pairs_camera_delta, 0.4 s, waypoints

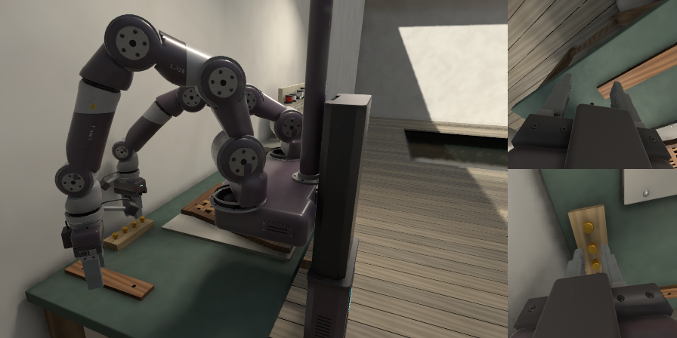R -406 148 1043, -1 94 33, 92 13 -36, 28. L -342 224 670, -1 94 33, -38 -31 87, 63. Base. Camera 566, 1 -94 -33

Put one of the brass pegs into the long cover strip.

R: position x=-2 y=+25 z=+3 rotation rx=+0.0 ry=+0.0 rz=+0.1 | L: position x=+1 y=+0 z=+0 rotation rx=+0.0 ry=+0.0 rz=+0.1 | base forward=+0 left=+0 turn_left=+0.0
